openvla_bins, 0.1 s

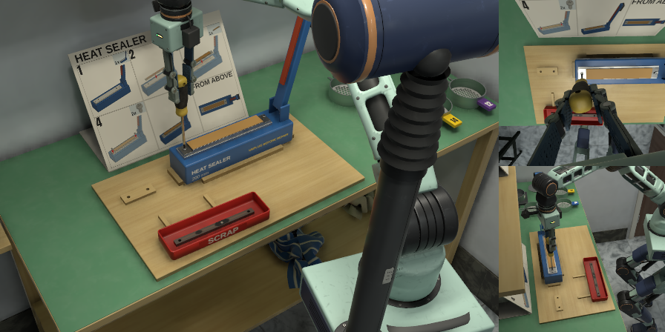R -150 -170 1373, -2 75 66, 67 -49 57, 31. Camera 1806, 2 -75 -66

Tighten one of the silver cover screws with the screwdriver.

127 128 128 128 163 158 0
